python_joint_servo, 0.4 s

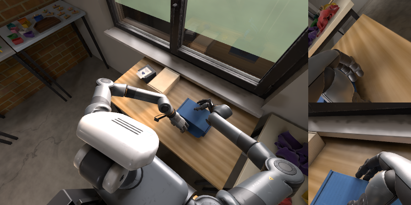R joints 68 45 -94 92 66 -20 90, 597 27 823, -28 66 -70, 95 7 -32, 50, tips 17 17 124, 27 82 125, 6 85 125, -16 87 121. L joints 41 60 -72 104 -90 35 123, 408 53 779, 14 -2 -99, 1 100 -2, 50, tips 17 -13 124, 27 -80 124, 6 -80 125, -15 -78 120. Torso joints 650. Base. Camera 86 -89 1672, 36 38 -85, 63 -77 -7
right.servo_j([1.190, 0.781, -1.638, 1.598, 1.160, -0.356, 1.568])
right.gripper.move(0.050)
right.move_thumb(0.017, 0.017, 0.124)
right.move_index(0.027, 0.082, 0.125)
right.move_middle(0.006, 0.085, 0.125)
right.move_ring(-0.016, 0.087, 0.121)
left.servo_j([0.707, 1.051, -1.250, 1.814, -1.569, 0.604, 2.150])
left.gripper.move(0.050)
left.move_thumb(0.017, -0.013, 0.124)
left.move_index(0.027, -0.080, 0.124)
left.move_middle(0.006, -0.080, 0.125)
left.move_ring(-0.015, -0.078, 0.120)
torso.move(0.650)
base.move(0.000, 0.000, 0.000)

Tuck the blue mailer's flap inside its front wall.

right.servo_j([1.190, 0.782, -1.638, 1.603, 1.159, -0.358, 1.571])
right.gripper.move(0.064)
right.move_thumb(0.017, 0.006, 0.124)
right.move_index(0.027, 0.087, 0.124)
right.move_middle(0.006, 0.088, 0.125)
right.move_ring(-0.016, 0.086, 0.121)
left.servo_j([0.672, 1.108, -1.280, 1.932, -1.744, 0.532, 2.289])
left.move_ring(-0.015, -0.081, 0.122)
